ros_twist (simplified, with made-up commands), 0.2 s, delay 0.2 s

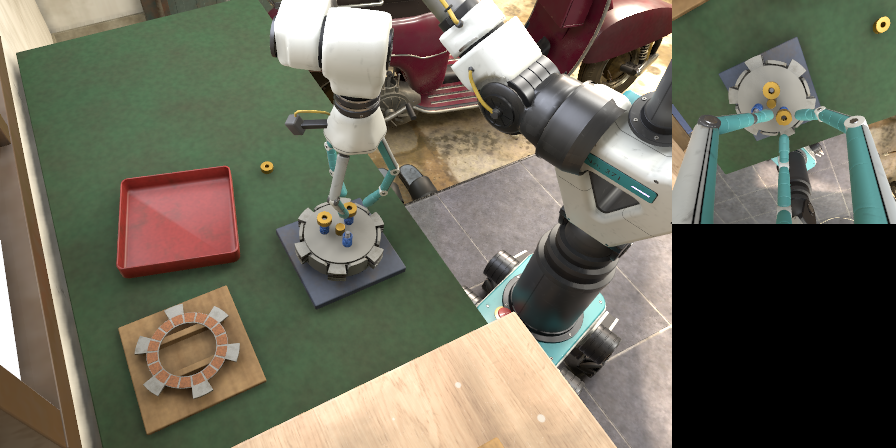R 425 -280 119, -1 0 -100, -94 -35 0, 35, tips 0 -24 200, 21 12 199, -21 12 199. Camera 814 87 787, -41 -42 -81, -73 68 2

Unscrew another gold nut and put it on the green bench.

twist: {linear: {x: 0.004, y: -0.003, z: -0.042}, angular: {x: -0.01, y: -0.01, z: 0.02}}
gripper: {position: 0.035}
thumb: {thumb_x: 0.000, thumb_y: 0.000, thumb_z: 0.000}
index: {index_x: 0.000, index_y: 0.000, index_z: 0.000}
middle: {middle_x: 0.000, middle_y: 0.000, middle_z: 0.000}
